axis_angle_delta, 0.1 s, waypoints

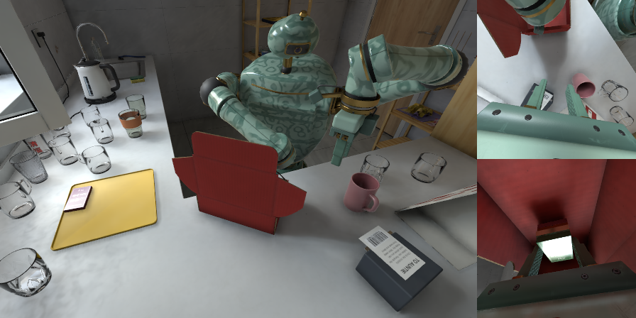R 572 -23 852, 2 -50 -86, 100 4 0, 57. L 549 227 1046, 0 0 -100, -95 30 1, 38. Base. Camera 1037 170 1369, -73 -31 -61, -38 92 -1

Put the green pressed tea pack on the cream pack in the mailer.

right position: 0.0 0.0 -0.1; rotation: -0.42 0.89 0.19 0.1; gripper: 8.0
left position: 0.0 -0.1 0.0; rotation: -0.12 0.11 -0.99 0.5
base: 0.0 0.0 0.0
